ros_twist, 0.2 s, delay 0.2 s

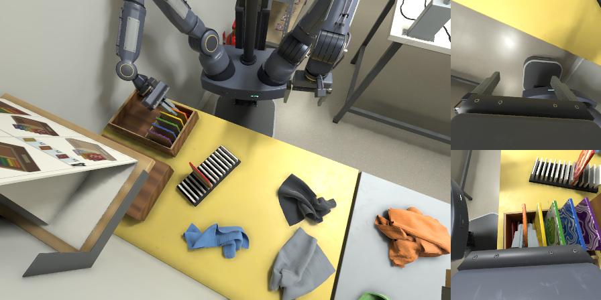R 425 -256 90, 20 66 -73, 96 -28 0, 7. L 370 231 172, 0 0 -100, 0 -100 0, 110. Base. Camera 884 56 801, -41 -10 -91, -16 99 -4

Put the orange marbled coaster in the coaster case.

right_twist: {linear: {x: 0.002, y: 0.000, z: 0.000}, angular: {x: -0.01, y: 0.01, z: 0.00}}
right_gripper: {position: 0.020}
left_twist: {linear: {x: 0.000, y: 0.000, z: 0.000}, angular: {x: 0.00, y: 0.00, z: 0.00}}
left_gripper: {position: 0.110}
cmd_vel: {linear: {x: 0.000, y: 0.000}, angular: {z: 0.00}}
